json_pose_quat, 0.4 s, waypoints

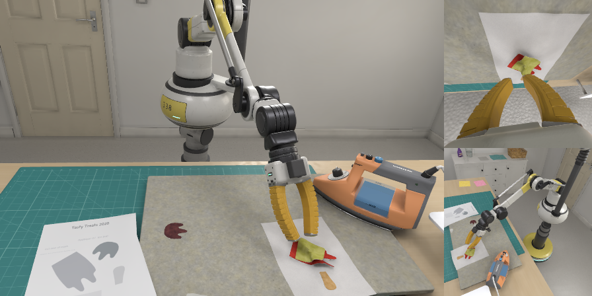R 530 775 970, 31 56 -77, -88 48 -1, 25. Camera 1079 946 1473, -71 -52 -48, -62 78 6
{"arm": {"position": [0.530, 0.775, 0.970], "rotation": [0.295, -0.482, 0.807, 0.172], "gripper": 0.025}}

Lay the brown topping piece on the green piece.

{"arm": {"position": [0.598, 0.632, 0.970], "rotation": [0.255, -0.607, 0.723, 0.210], "gripper": 0.017}}
